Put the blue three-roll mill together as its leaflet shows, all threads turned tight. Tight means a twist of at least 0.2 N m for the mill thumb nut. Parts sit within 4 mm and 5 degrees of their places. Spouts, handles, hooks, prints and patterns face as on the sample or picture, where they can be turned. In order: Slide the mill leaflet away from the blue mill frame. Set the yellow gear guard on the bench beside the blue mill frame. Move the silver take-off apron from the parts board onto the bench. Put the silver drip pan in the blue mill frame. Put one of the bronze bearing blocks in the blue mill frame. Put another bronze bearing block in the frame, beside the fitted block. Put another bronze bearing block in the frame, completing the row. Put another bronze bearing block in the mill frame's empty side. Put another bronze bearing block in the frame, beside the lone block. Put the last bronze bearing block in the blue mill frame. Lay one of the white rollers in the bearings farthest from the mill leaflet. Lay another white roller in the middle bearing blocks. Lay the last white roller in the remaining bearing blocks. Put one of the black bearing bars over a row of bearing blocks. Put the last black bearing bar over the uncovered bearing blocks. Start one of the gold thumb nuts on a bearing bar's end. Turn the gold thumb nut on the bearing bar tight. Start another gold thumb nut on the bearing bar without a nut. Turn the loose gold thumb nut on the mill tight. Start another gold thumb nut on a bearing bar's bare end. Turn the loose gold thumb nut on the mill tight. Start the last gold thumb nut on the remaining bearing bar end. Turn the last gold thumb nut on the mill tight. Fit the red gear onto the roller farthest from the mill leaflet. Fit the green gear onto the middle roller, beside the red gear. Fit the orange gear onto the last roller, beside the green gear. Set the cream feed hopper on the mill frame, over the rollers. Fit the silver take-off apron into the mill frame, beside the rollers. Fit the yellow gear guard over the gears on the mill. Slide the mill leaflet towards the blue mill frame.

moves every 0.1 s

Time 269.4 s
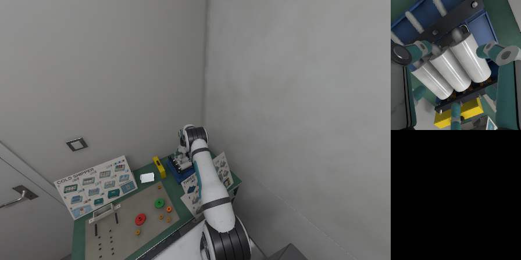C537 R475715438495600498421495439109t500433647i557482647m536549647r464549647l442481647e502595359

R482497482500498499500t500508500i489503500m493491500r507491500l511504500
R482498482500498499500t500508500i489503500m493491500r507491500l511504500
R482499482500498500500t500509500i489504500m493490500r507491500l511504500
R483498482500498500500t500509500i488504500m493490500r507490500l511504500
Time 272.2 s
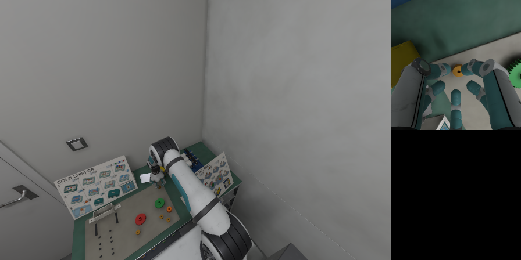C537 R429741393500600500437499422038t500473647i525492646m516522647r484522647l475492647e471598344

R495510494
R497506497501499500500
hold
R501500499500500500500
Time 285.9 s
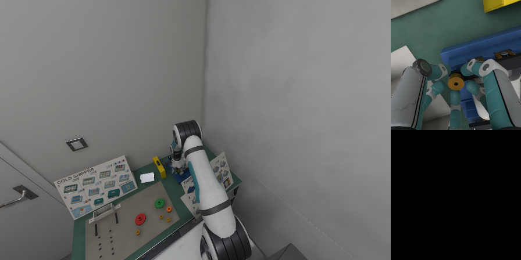C537 R468722409499600500552501585036t500474647i525492646m515521647r485520646l475492647e494580350

R501499499500448500500
R500499500500448500500
R501499500500448500500
R501499499500448500500
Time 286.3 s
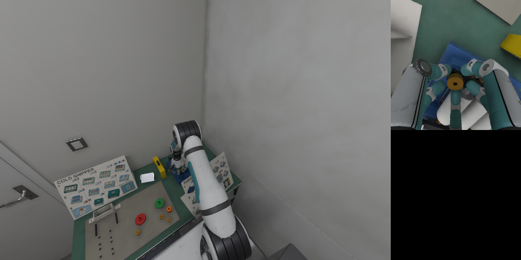C537 R468722409500600499484501599036t500474647i525492646m515521647r485520646l475492647e494581350

R501499499500449501500
R501499499500449501500
R501499500501448500500
R500499500501448500500
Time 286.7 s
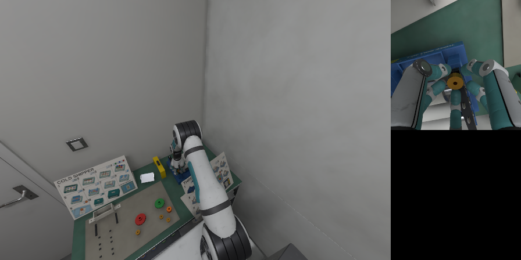C537 R468722409500600500413500550036t500474647i525492646m515521647r485520646l475492647e494580350

R500499499500448500500
R501499499500449500500
R501499499500449500500
R501499499500448500500
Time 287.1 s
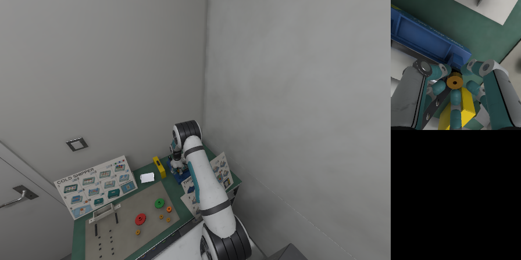C537 R468722409500600500404500473036t500474647i525492646m515521647r485520646l475492647e494580350

R501500500500448501500
R501500500500448501500
R501499499501448500500
R501499499501449500500
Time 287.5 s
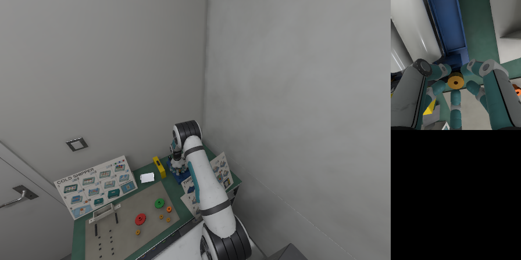C537 R468722409500600500452500412036t500474647i525492646m515521647r485520646l475492647e494580350

R501499499500449500500
R501500499500448500500
R501500499500458500500
R501499499500479501500
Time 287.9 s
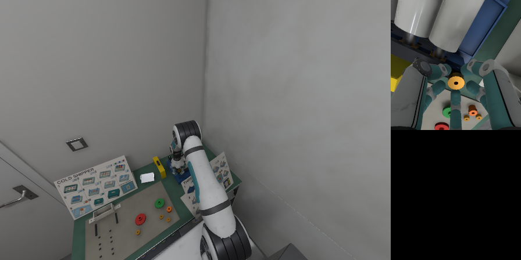C537 R468722409500600499517499401036t500474647i525492646m515521647r485520646l475492647e494581350

hold
R501499500
Rt500503500i498501501m498497500r501499501l503501500
Rt500505500i495502501m496494500r503496501l507502500
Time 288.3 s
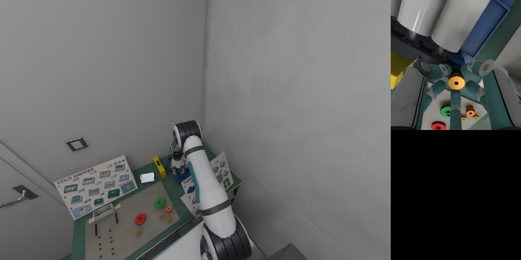C537 R468722409499600499518500402034t500476647i524492647m514520647r485520647l476492647e494581350

Rt500505500i492503500m497495500r506493500l505502500
Rt500505500i494502500m497495500r504495500l506502500
Rt500505500i494502500m497495500r504495500l506502500
Rt500501499i497501499m499498499r501498499l502501499
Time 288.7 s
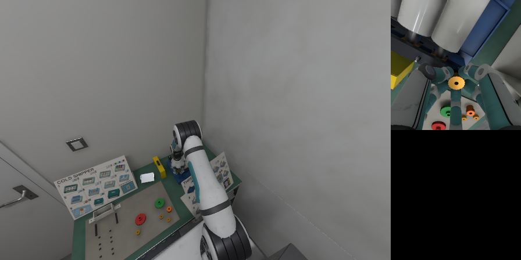C537 R468722409499600500518500402023t500480647i519494648m511516648r489515648l483494647e494581350

Rt500504497i492502496m496494496r505494496l506502496
Rt500508495i488504492m493490492r507490492l510503493
Rt500509495i487504492m493490493r508489492l511504493
hold
Rr507490494l509503495
hold
Ri488505493
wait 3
R500497500
hold
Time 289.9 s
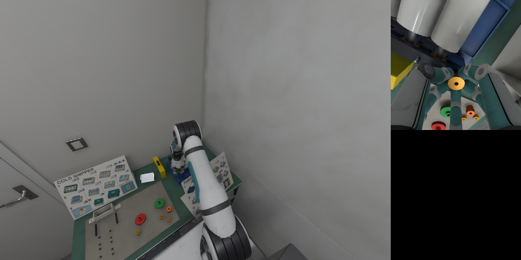C537 R468722409499600499518499402020t500481646i518494646m510515646r490514646l484495645e494581350

Rt500509496i486505493m493489494r508489493l510503495
Rt500510495i485505491m492488492r509488491l511503493
R500497499500502500500t500512494i482506489m491485490r511485490l514504492
R501497499500520500500
R501497499500540500500r510485490
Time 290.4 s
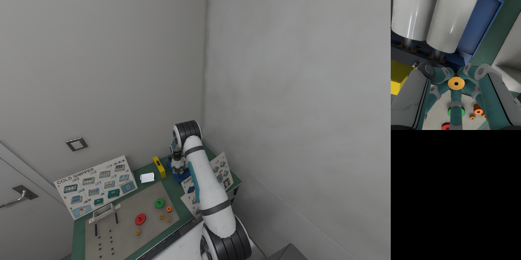C537 R468722409499600499497499400020t500481646i518494646m511514646r490514646l484495645e494581350

R501497499500549500500
R501497499500551499500
R500497499500552499500
R500497499500552500500
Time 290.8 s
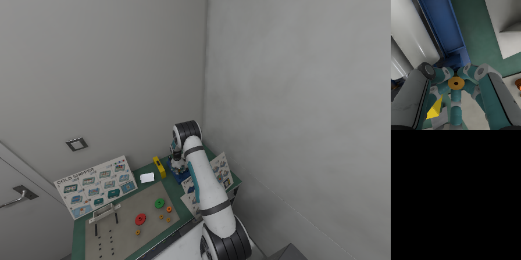C537 R468722409500600500427500432020t500481646i518493646m511514646r490514646l484495645e494581349

R501497499500552500500i483508489m491487491
R501497499500552500500
R500497499500552500500
R500497498500552500500
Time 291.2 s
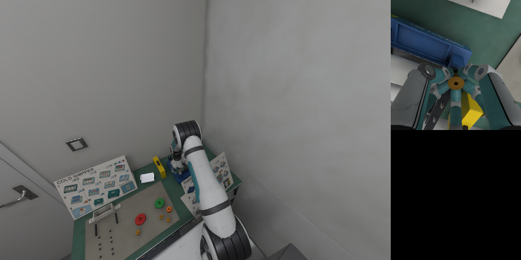C537 R468722409500600500400500505020t500481646i518494646m510514646r490514646l484494646e494581349

R500497498500552500500
R500497498499552501500
R500497498499552501500
R500497498500552500500
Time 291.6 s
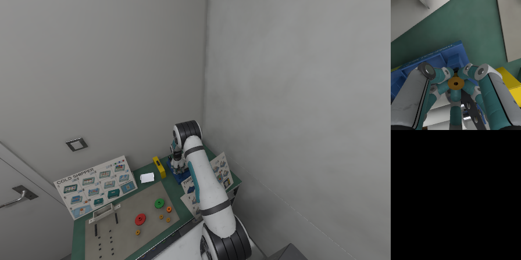C537 R468722409499600500427500568020t500481646i517494646m510514646r490514646l484494646e494581349

R500497498500551500500
R499497498500551500500
R499497498500552500500
R499497499500552500500
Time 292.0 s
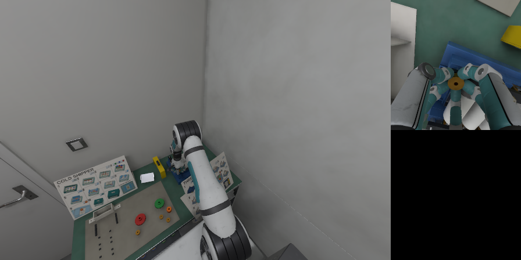C537 R468722409500600500507500600020t500481646i517495646m510515646r490514646l484495646e494581349

R499497499500552501500
R499497499500552501500
R499497499500552500500t500512493i483507490m493485491r510485489l513504493
R499497499500552500500
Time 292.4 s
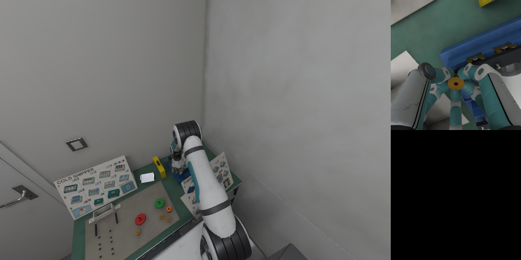C537 R468722409500600500576500565020t500482646i517495646m510515646r490514646l484495646e494581350

R499497499500552501500
R499497499500552501500
R499497500500551500500
R499497500500551500500
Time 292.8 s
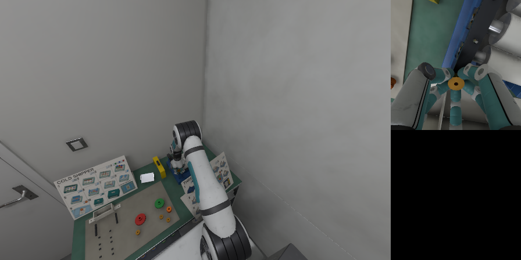C537 R468722409500600499600500491020t500482646i517495646m510515646r490514646l484495646e494581350

R499497500500552500500
R500497500500552500500
R500497500500552500500
R500497500501540500500t500506497i491504495m496492496r505492495l507502497
